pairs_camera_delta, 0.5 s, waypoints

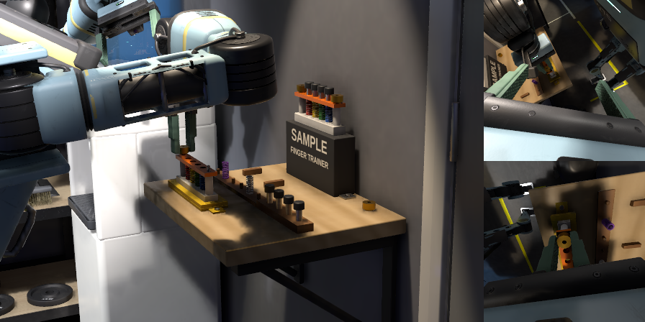R -112 -29 1533, 2 97 25, 87 -14 47, 21. L -224 -228 1608, 15 79 -60, -91 35 24, 110. Camera 443, -2 -97 -25

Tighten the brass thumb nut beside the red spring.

R: position x=+0 y=+1 z=+0 rotation rx=+1.0 ry=+61.8 rz=+16.0 grip=-8 | L: position x=+0 y=+0 z=+0
